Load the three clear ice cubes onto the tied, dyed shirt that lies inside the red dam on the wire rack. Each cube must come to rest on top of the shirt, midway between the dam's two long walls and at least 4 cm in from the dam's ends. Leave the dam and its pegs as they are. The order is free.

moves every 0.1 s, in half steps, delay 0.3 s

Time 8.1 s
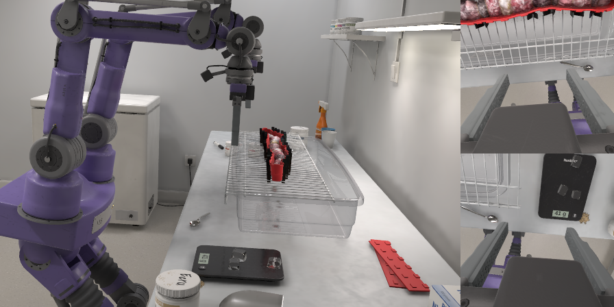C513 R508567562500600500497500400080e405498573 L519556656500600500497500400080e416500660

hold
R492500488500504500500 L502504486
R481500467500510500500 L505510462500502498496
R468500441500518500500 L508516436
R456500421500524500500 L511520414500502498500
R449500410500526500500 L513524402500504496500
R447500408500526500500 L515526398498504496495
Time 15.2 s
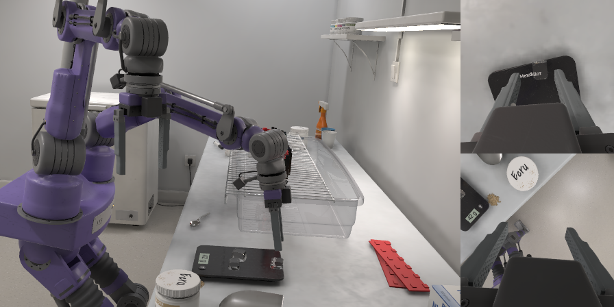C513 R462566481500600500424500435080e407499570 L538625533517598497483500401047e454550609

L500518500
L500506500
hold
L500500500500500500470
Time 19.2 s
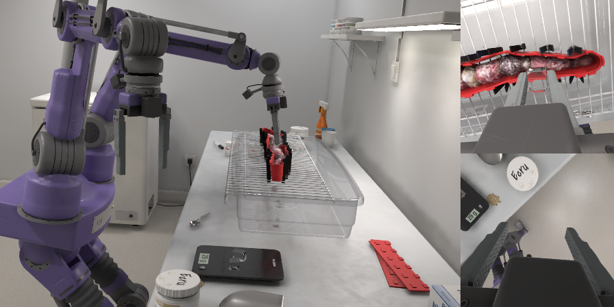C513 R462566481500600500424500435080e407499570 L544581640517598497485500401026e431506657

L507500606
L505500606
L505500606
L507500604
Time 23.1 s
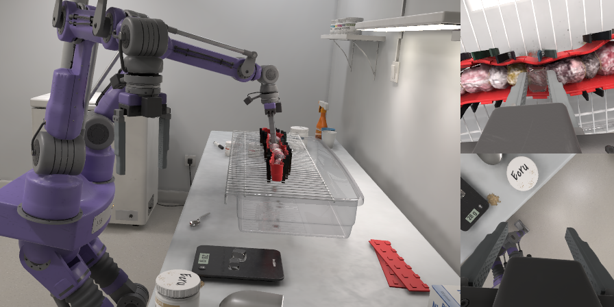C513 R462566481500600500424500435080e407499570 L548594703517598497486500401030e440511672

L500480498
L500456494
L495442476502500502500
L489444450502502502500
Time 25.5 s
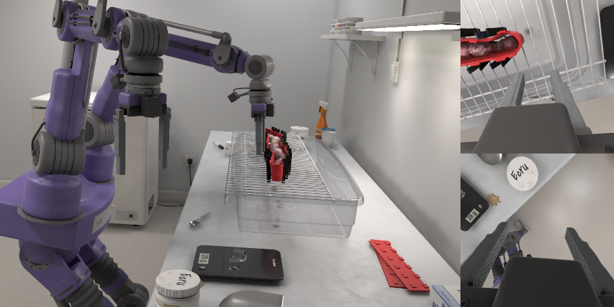C513 R462566481500600500424500435080e407499570 L528583603507600499476501403035e430506650

L479522397500502502500
L479522397500504502500
L481524397500504504500
L481526399
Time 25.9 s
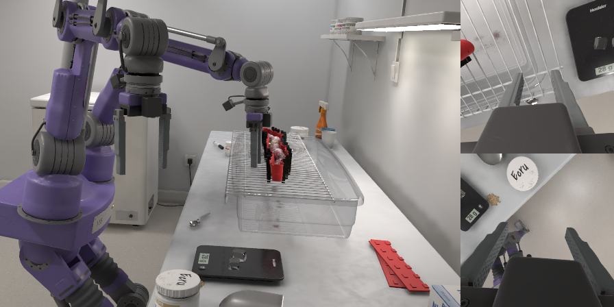C513 R462566481500600500424500435080e407499570 L523587580505600500474501403038e435510642

L481536403500504504500
L481548409
L484566424498502502500
L488580440500504502500
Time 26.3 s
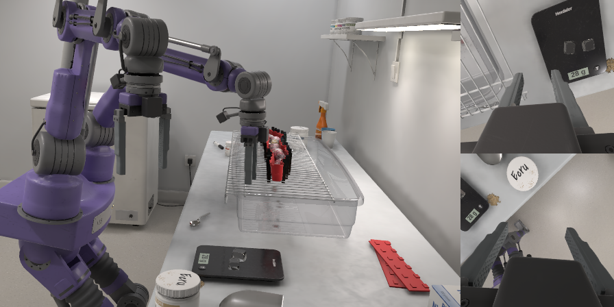C513 R462566481500600500424500435080e407499570 L519593558503600500472501404038e440517630

L491590460500504504500
L495590474
L498572488500502502500
L498548496
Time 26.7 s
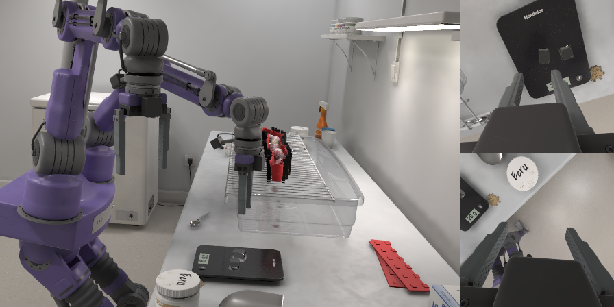C513 R462566481500600500424500435080e407499570 L515609542501600500469501405038e445528619

L500524500
hold
hold
hold
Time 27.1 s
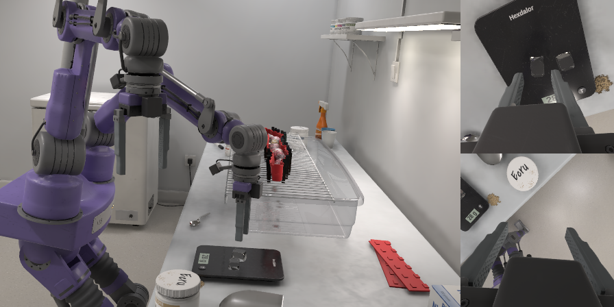C513 R462566481500600500424500435080e407499570 L515623540500600500468500405038e447534614

hold
hold
L500500502
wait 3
L496518500500502500500
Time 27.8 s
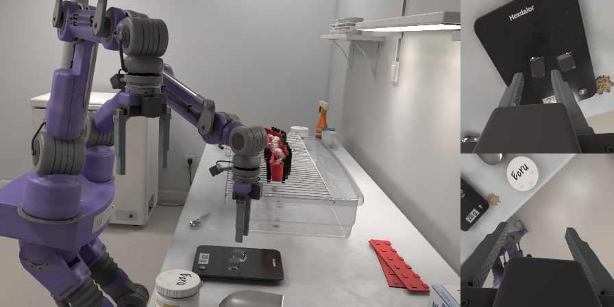C513 R462566481500600500424500435080e407499570 L515623540500600500468500405038e448534614

L494536500
L496546500500502500500
L498548500
L500540500
L500530500
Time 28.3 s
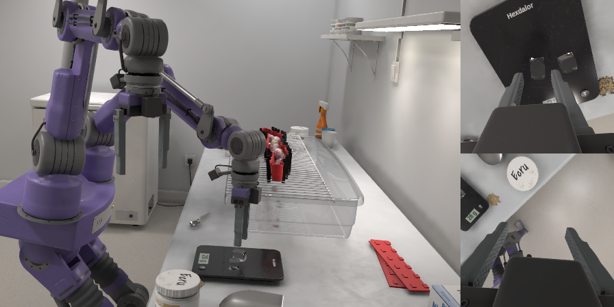C513 R462566481500600500424500435080e407499570 L514627540500600500467500406038e448535614

L500516500
hold
hold
L500500500500500500478
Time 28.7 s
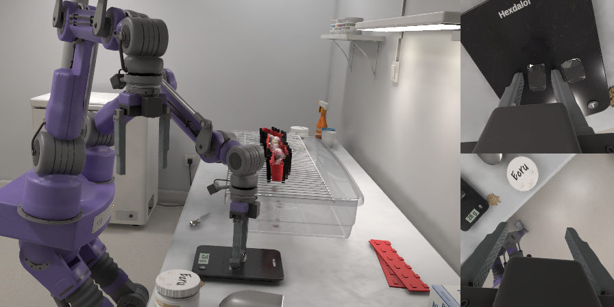C513 R462566481500600500424500435080e407499570 L514636540500600500467500406038e449538612

hold
hold
hold
hold
hold
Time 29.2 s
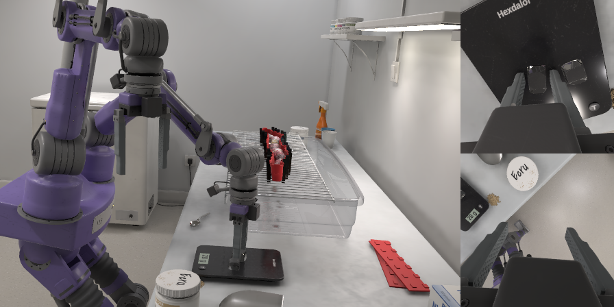C513 R462566481500600500424500435080e407499570 L514636540500600500467500406027e449538612

hold
hold
L500478500
L500452500
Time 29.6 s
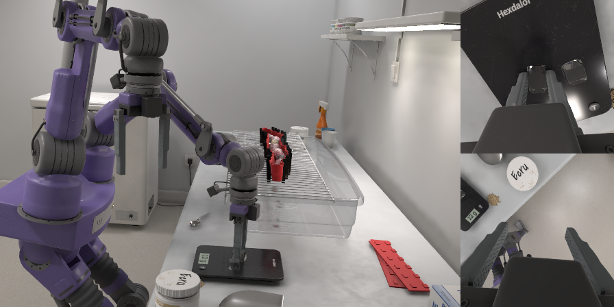C513 R462566481500600500424500435080e407499570 L514636540500600500467500406025e449538612

L500426502500498500500
L500410504500496500500
L502402510500494500500
L505402518500494500500
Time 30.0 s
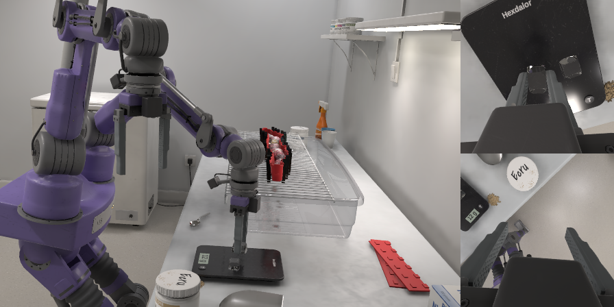C513 R462566481500600500424500435080e407499570 L514629540500600500467500406025e449536613

L511406534500494500500
L515412546500492500500
L518424563500492500500
L522436575500494500500
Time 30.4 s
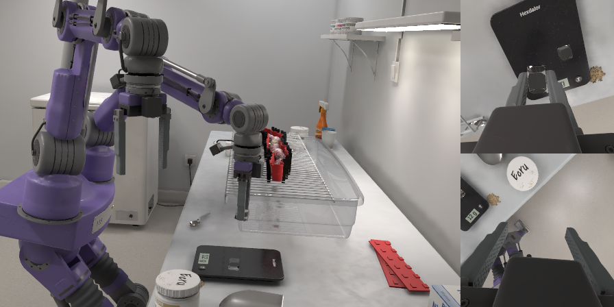C513 R462566481500600500424500435080e407499570 L515608543500600500471500404025e445529617

L526450583500494500500
L527462589500494500500
L527472595500494500500
L529478597500494500500
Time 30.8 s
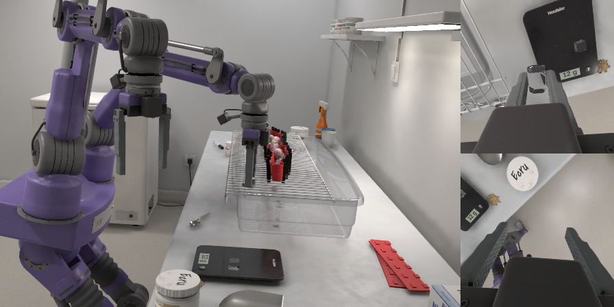C513 R462566481500600500424500435080e407499570 L519592558500600500476500403025e443521626

L529482597500494500500
L529484597502494500500
L529486597502494500500
L527488597500494500500
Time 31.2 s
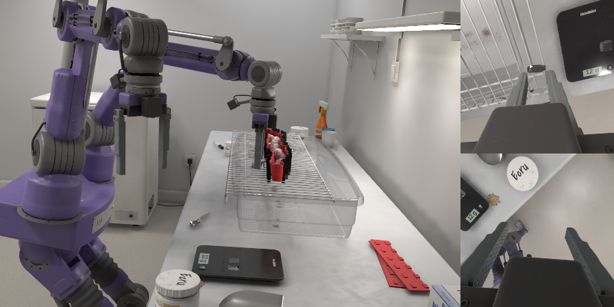C513 R462566481500600500424500435080e407499570 L526586579500600499481499402025e440515636

L527492599500492500500
L529494599502492500500
L529496597502494498500
L529498597500494498500
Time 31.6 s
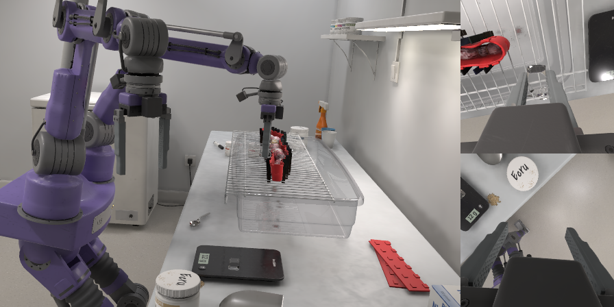C513 R462566481500600500424500435080e407499570 L532583600499600499485499401025e439511645

L529498599500494500500
L529498599502494500500
L529500597502494500500
L529502597500494500500
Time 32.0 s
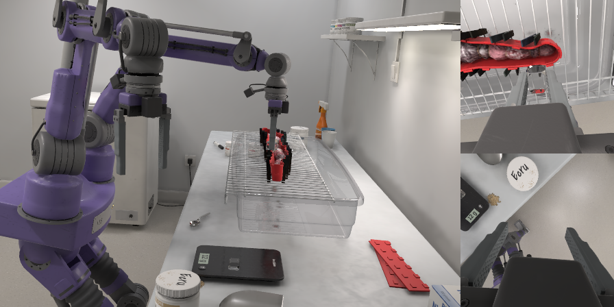C513 R462566481500600500424500435080e407499570 L538582622500600500491500400025e438510651

L527512591500494500500
L524522579502494500500
L515532548
L505534520
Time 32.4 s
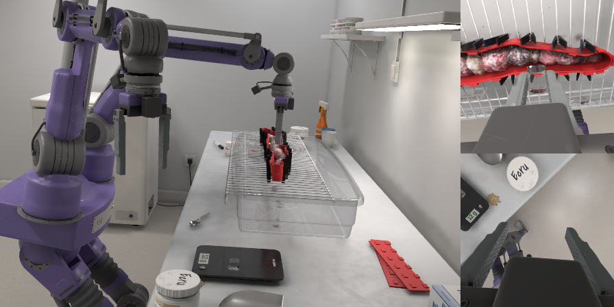C513 R462566481500600500424500435080e407499570 L545582644500600500495500400025e441511656

L500522504
hold
L500500500
hold
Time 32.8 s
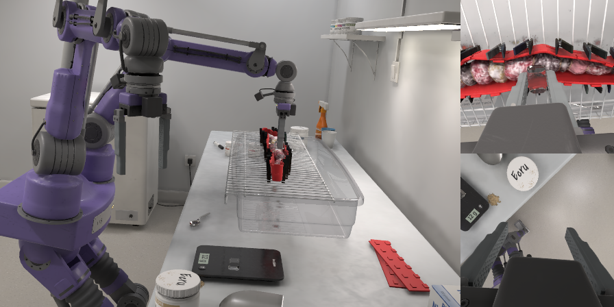C513 R462566481500600500424500435080e407499570 L547589653500600500497500400025e444513659

hold
L502504498
L502506498
L502508498
L500510500
L500510500
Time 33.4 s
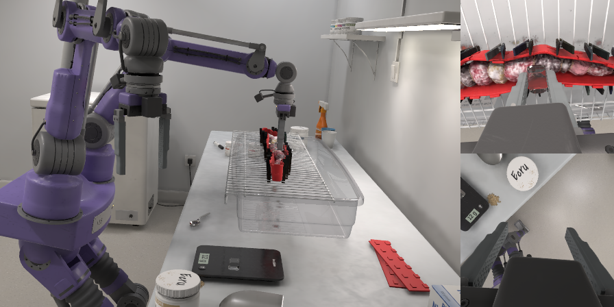C513 R462566481500600500424500435080e407499570 L547589653500600501497501400025e445513658

L500508500
L500508500
L500508500
L500506500
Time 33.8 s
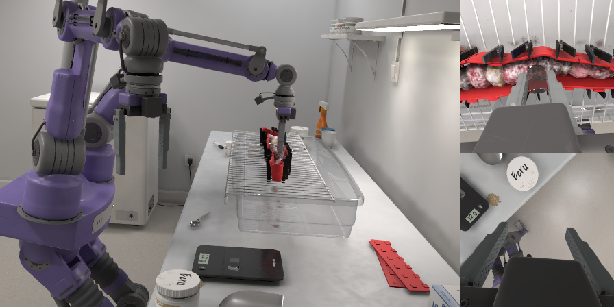C513 R462566481500600500424500435080e407499570 L548591653500600501497501400025e445514658

hold
hold
L500500500
hold
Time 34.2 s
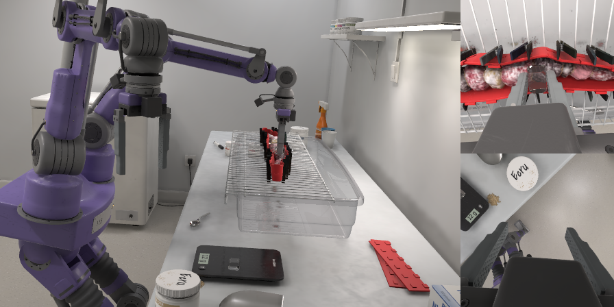C513 R462566481500600500424500435080e407499570 L547593653500600500497500400025e445514658

hold
hold
L500502500500500500510
L500502500500500500509
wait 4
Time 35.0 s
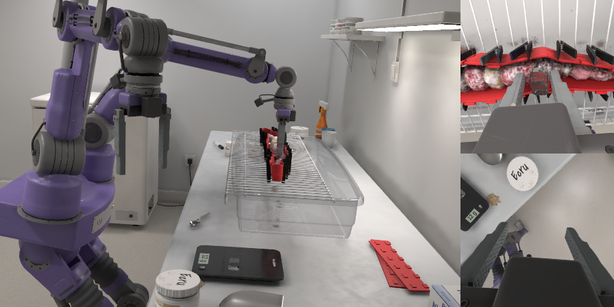C513 R462566481500600500424500435080e407499570 L547593653500600500497500400034e445514658

L500478500
L498456494
L491450468
L482456437500500500503
L476474415
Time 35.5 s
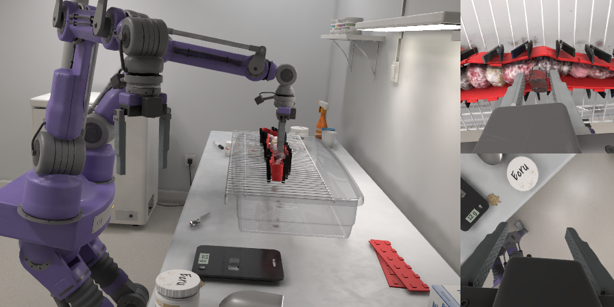C513 R462566481500600500424500435080e407499570 L547590652500600500497500400034e445513658

L473492405
L471502401
L471502399498500500504
L471502399
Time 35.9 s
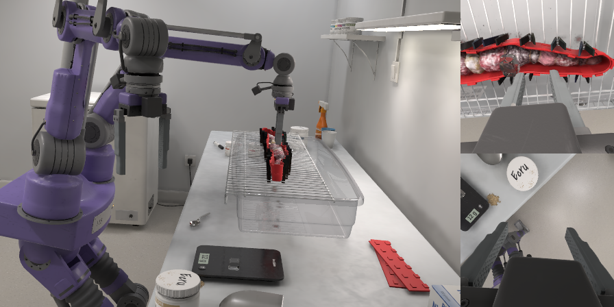C513 R462566481500600500424500435080e407499570 L543582638500600501497501400034e442512655

L471502401
L471504401
L471508401
L471510401500502500503
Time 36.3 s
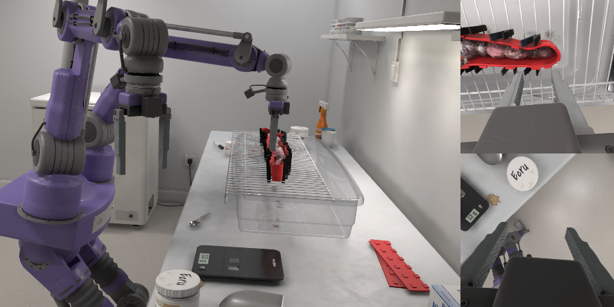C513 R462566481500600500424500435080e407499570 L537582616500600500497500400038e439511650

L473512401
L473514401
L471516401498500500500
L471518401
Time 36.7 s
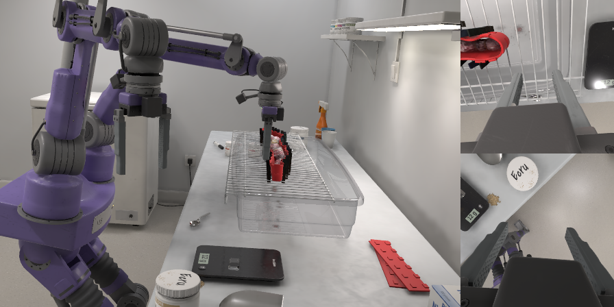C513 R462566481500600500424500435080e407499570 L530584594500600501496501400041e439512644

L471518401
L473518403500500500503
L473518403
L471520401
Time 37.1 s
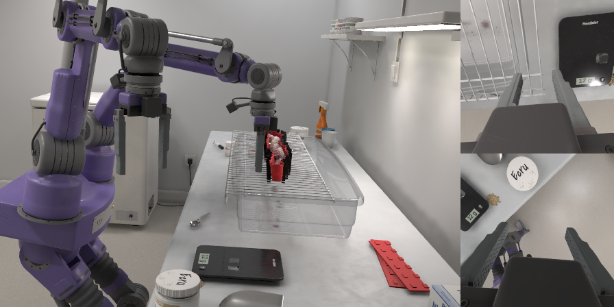C513 R462566481500600500424500435080e407499570 L524588572500600500496500400041e441516635

L471522403
L475532407
L477548413
L478566427498502500500
